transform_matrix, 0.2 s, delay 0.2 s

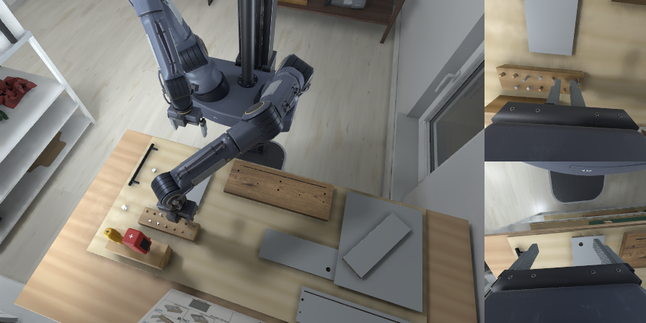R 304 -130 120, 0 0 -100, 0 100 0, 110. L 623 -22 91, 0 -1 -100, 0 100 -1, 18. Base. Camera 861 271 988, -48 -17 -86, -30 95 -2
right matrix: -1.000 0.001 0.002 0.304 0.001 1.000 0.004 -0.130 -0.002 0.004 -1.000 0.120; gripper: 0.110
left matrix: -1.000 0.002 -0.003 0.623 0.002 1.000 -0.005 -0.022 0.003 -0.005 -1.000 0.091; gripper: 0.018
base: 0.000 0.000 0.000

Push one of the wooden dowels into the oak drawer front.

right matrix: -1.000 0.001 0.000 0.304 0.001 1.000 0.000 -0.130 0.000 0.000 -1.000 0.120
left matrix: -1.000 0.003 0.003 0.629 0.003 1.000 -0.002 -0.021 -0.003 -0.002 -1.000 0.075
